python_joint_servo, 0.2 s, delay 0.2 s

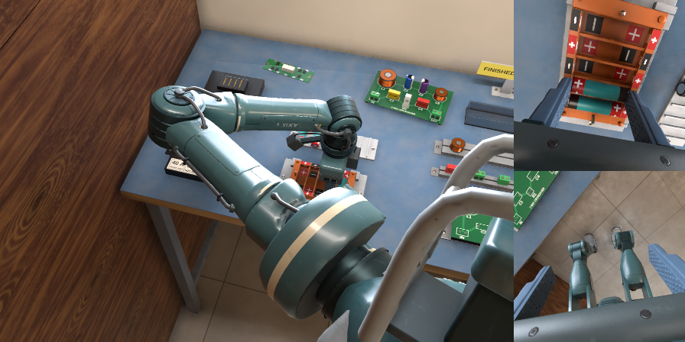R joints 95 23 -75 113 -79 103 -88, 349 -40 1079, 0 0 -100, 0 -100 0, 110. L joints 91 94 -110 124 -101 73 -26, 301 408 882, 0 0 -100, 84 54 0, 64. Torso joints 409. Base. Camera -206 15 1827, 35 45 -82, 76 -65 -4
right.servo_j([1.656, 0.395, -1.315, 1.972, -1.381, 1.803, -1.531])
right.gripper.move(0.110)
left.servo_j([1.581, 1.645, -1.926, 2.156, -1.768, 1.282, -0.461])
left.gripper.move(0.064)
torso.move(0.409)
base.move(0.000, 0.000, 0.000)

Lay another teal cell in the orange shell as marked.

right.servo_j([1.659, 0.394, -1.313, 1.970, -1.378, 1.805, -1.531])
left.servo_j([1.578, 1.650, -1.918, 2.166, -1.770, 1.288, -0.447])
left.gripper.move(0.075)
